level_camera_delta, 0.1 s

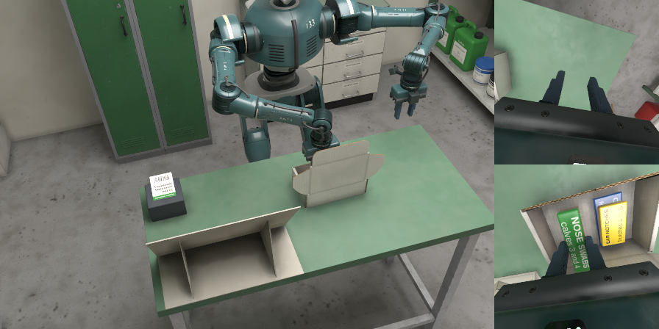R 168 1200 1177, 1 100 1, 97 -1 26, 29. L 476 1140 1370, -1 100 1, 96 1 27, 39. Base. Camera 2122, -4 70 71, 100 6 0

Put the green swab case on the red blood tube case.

R493514494500499500498 L500500500 B500500500
